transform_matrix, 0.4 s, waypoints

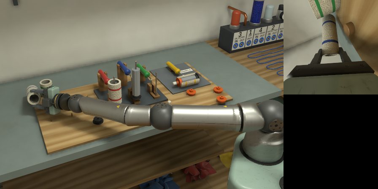R 989 95 87, 99 -3 -11, -10 28 -95, 55. Base. Camera 144 995 825, 30 -79 -54, -94 -35 -1
matrix: -0.058 -0.100 0.993 0.989 -0.959 0.281 -0.028 0.095 -0.276 -0.954 -0.113 0.087; gripper: 0.055
base: 0.000 0.000 0.000

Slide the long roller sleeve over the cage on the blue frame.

matrix: -0.105 -0.087 0.991 0.988 -0.955 0.286 -0.076 0.085 -0.276 -0.954 -0.113 0.083; gripper: 0.050
